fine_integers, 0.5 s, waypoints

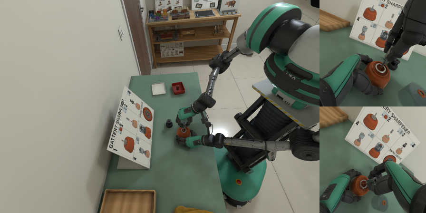R 426 -182 122, 0 0 -100, 90 -44 0, 11, tips 15 32 125, 24 57 125, 6 59 126, -10 42 56, -22 42 51. L 428 -174 22, 8 -82 -57, -100 -10 0, 79, tips 16 2 124, 24 -91 126, 6 -93 126, -10 -43 56, -22 -41 51. Base. Camera 666 231 860, -17 -63 -76, -92 37 -10
42632,-18182,12194,26675,16544,36,1114,1499,3186,12462,2414,5686,12489,614,5915,12563,-1004,4237,5615,-2188,4159,5093,42789,-17378,2231,17309,-15695,9027,7926,1568,236,12423,2442,-9090,12554,614,-9289,12558,-992,-4283,5600,-2177,-4134,5089,0,0,0

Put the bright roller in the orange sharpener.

42719,-18147,11625,26677,16542,44,0,1607,4587,12019,2289,5123,12296,554,5137,12185,-1057,4187,5669,-2124,4076,5165,42814,-17365,2211,17314,-15680,9019,6464,1793,-4258,11923,2228,-6765,12431,586,-7283,12270,-1005,-4307,5590,-2106,-4050,5158,-1,-9,-1
